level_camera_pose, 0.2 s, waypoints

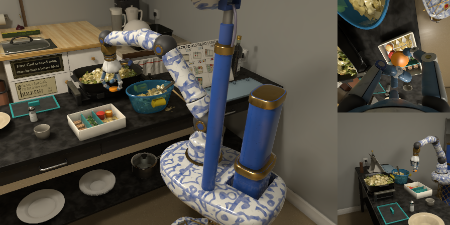R -254 645 1393, 7 99 14, -33 16 -93, 48, tips 0 29 102, 27 17 146, -30 19 147. Base. Camera 1690, 1 50 87, 100 -2 0
R437661598507599514467516407048t500500500i500500500m500500500 B500500500

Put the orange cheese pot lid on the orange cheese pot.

R432673603506599514469516406033i494499499m506500499
